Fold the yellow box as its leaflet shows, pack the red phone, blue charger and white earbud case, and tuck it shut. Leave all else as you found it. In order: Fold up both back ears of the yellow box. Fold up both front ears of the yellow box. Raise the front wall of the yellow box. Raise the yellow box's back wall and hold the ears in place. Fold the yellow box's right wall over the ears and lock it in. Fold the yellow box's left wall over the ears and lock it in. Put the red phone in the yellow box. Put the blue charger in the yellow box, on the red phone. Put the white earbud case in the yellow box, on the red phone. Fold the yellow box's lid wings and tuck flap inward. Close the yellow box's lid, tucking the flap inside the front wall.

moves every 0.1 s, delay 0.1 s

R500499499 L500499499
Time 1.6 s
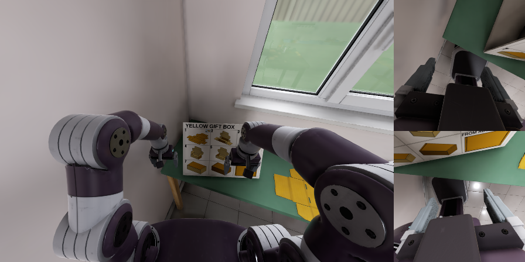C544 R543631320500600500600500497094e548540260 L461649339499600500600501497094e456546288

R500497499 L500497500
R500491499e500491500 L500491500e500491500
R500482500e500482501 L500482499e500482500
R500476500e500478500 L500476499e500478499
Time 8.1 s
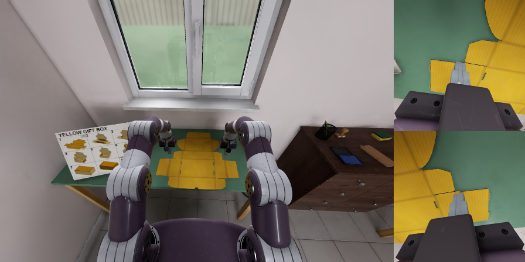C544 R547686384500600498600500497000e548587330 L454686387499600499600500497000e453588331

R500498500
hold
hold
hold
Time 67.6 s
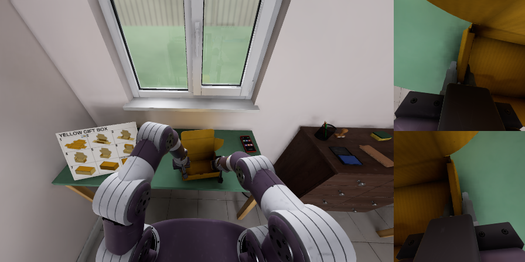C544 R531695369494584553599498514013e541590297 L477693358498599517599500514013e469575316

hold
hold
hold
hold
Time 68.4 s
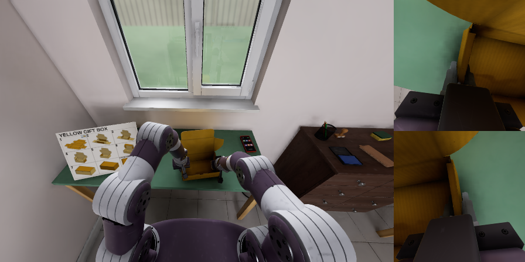C544 R530695369494584553599498514013e541590297 L477693358497598518599501514015e469575314

L497495510518499506500
L496495511518499505500
L497496511518499504500
L497498511516499503491e496522474
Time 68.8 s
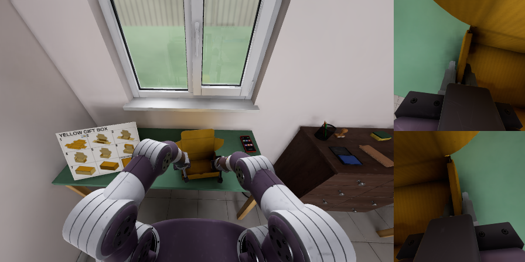C544 R530694370495584554599498513014e541590298 L476692363489590542599504516018e467585298

L498501507510499502500e499513489
L499504505505498502495
L498506503
L498508502501497502495
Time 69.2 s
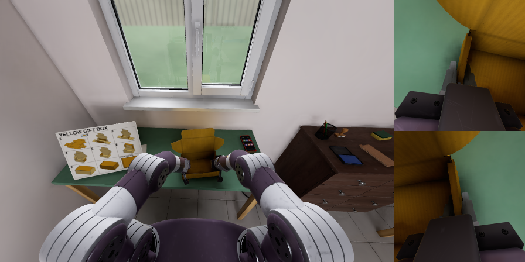C544 R531694370496585553599498512014e540588300 L476690365490584553599503515015e467587295

L498511502e504507508
L498514501
L498515501
L498515500
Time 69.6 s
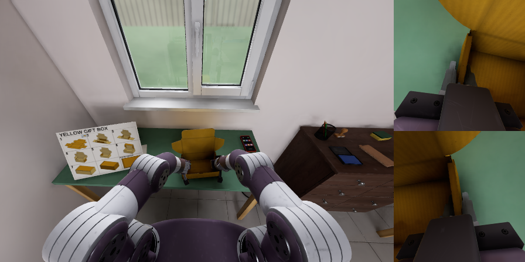C544 R531694370496585553599498512014e540589300 L476692366490584554599503514016e467589297

Le505510506
L498513500
Le505510504
hold
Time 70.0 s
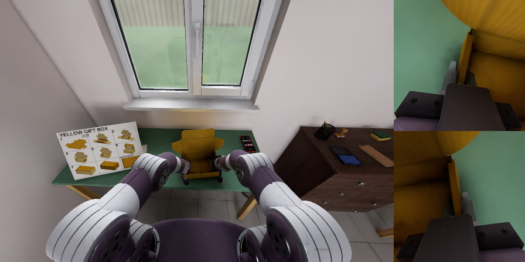C544 R531694370496585553599497512014e540589300 L476694366490584553599502515015e467589298

hold
hold
hold
hold
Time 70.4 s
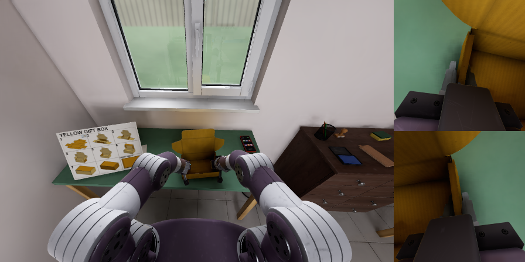C544 R531695370496585553599497512014e540589300 L476694366490585552599502515015e467589298

hold
hold
L497510503502498505515e507510505
L496510506502498507511e509510509
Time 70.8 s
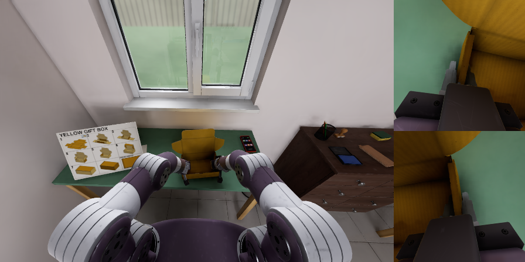C544 R531695370496585553599497512014e540589300 L476694366490584553599503515018e468589299

L497510506502498506500
L498511506
hold
R499502501502498498540
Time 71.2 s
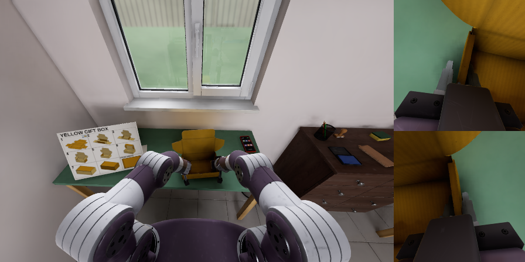C544 R531695370496584553599497512014e540590301 L475695366486584553599508515026e469589301

hold
hold
R500503501
R500502502 L499510506503498502528
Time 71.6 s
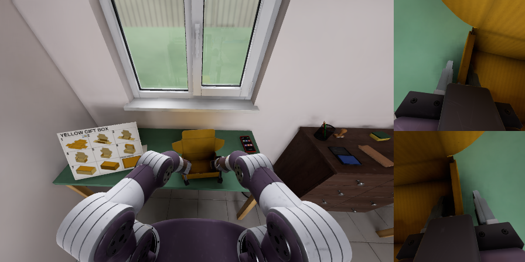C544 R531695371496584554599496513054e540590300 L475695366486584552599508515026e469589301

R501499508501504499500 L500502506503499500500
R502493512502507498500 L501492505502500499500
R502481501501506496500 L502479496501499502500
R501468485500505495500 L504467484500497505500
